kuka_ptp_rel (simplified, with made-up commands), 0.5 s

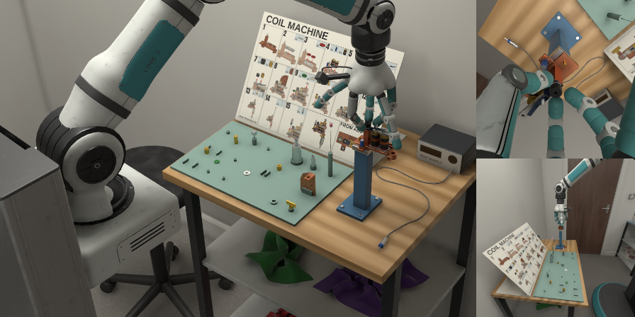R joints 11 42 83 0 56 -7, 671 -121 238, 0 0 -100, 100 -7 0, 20, tips 0 -18 147, 110 -35 131, 11 15 147, -10 14 146, -108 -35 133. Torso joints 789. Base. Camera -444 -944 1162, 54 60 -59, 71 -70 -6

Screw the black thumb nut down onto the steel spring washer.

PTP_REL {A1 0.01, A2 -1.23, A3 -0.42, A4 0.01, A5 1.64, A6 -0.02}
GRIP(19.7)
SET_index({index_x 1.2, index_y 0.0, index_z 0.1})
SET_little({little_x 0.1, little_y -0.3, little_z -1.0})
